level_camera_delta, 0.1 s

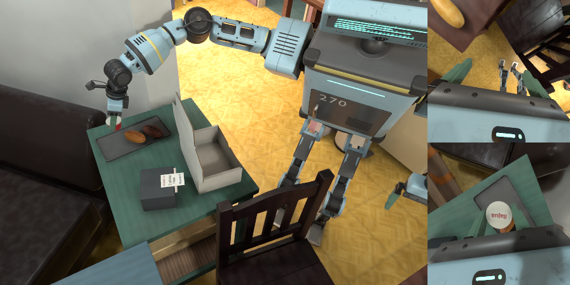R -373 735 809, -30 95 -6, -21 0 98, 50. L 518 687 395, 0 100 0, -87 0 50, 110. Base. Camera 856, 0 72 69, 100 0 0

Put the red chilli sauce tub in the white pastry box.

R526458505500496499499 L500500500 B500500500
